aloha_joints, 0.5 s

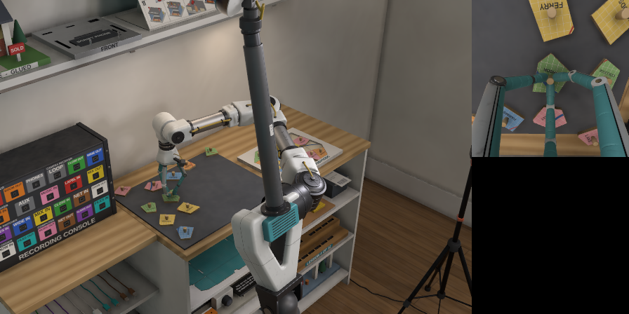R joints 121 31 -97 107 106 -88 16, 604 -57 32, 0 0 -100, 51 86 0, 8, tips 0 -11 199, 9 6 199, -8 5 199. Torso joints 196. Base. Camera -839 1088 1332, 59 -61 -53, -72 -69 0
[2.109, 0.537, -1.698, 1.863, 1.851, -1.534, 0.271, 0.05, 0.000, -0.011, 0.199, 0.009, 0.006, 0.199, -0.008, 0.005, 0.199, 0.196, 0.000, 0.000, 0.000]

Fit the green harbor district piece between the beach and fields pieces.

[2.174, 0.735, -1.666, 1.969, 1.890, -1.612, 0.159, 0.00, 0.000, -0.004, 0.197, 0.001, 0.001, 0.196, 0.000, 0.000, 0.196, 0.195, 0.000, 0.000, 0.000]
